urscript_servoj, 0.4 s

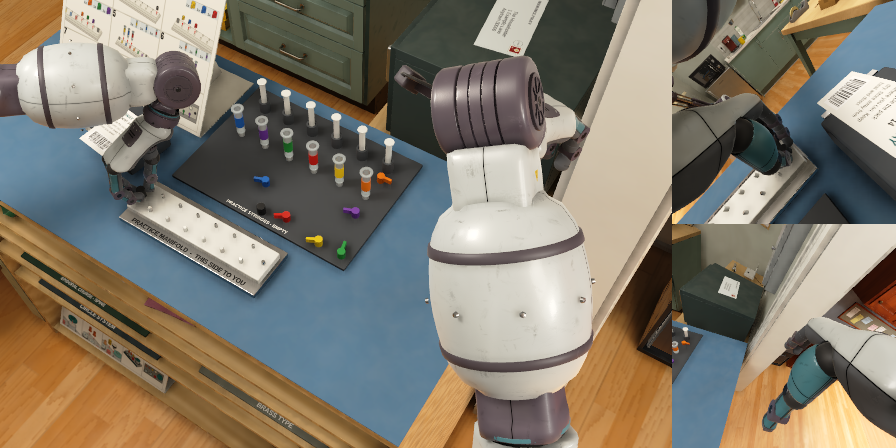R joints 114 31 -46 91 57 -110 42, 792 -155 491, 0 0 -100, 100 0 0, 119, tips 21 -14 152, 30 130 154, 6 130 155. L joints 102 68 -88 94 105 -115 -154, 555 489 52, -4 -6 -100, 100 -4 -3, 6, tips 21 -44 153, 33 -71 154, 9 -70 153. Torso joints 471. Base. Camera 285 -440 1189, 36 44 -82, 76 -65 -2
servoj([1.9855, 0.5383, -0.8040, 1.5896, 0.9897, -1.9157, 0.7279]) # right
rq_move(0) # right
set_thumb([0.021, -0.014, 0.152]) # right
set_index([0.030, 0.130, 0.154]) # right
set_middle([0.006, 0.130, 0.155]) # right
servoj([1.7831, 1.1852, -1.5393, 1.6469, 1.8241, -2.0100, -2.6875]) # left
rq_move(241) # left
set_thumb([0.021, -0.044, 0.153]) # left
set_index([0.033, -0.071, 0.154]) # left
set_middle([0.009, -0.070, 0.153]) # left
set_torso([0.471])
set_base([0.000, 0.000, 0.0000])

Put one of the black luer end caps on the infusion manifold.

servoj([1.9860, 0.5386, -0.8033, 1.5906, 0.9902, -1.9164, 0.7284]) # right
servoj([1.7841, 1.1876, -1.5404, 1.6540, 1.8192, -2.0108, -2.6803]) # left
rq_move(244) # left
set_thumb([0.021, -0.043, 0.153]) # left
set_index([0.033, -0.072, 0.154]) # left
set_middle([0.009, -0.070, 0.152]) # left
set_base([0.000, 0.000, -0.0001])
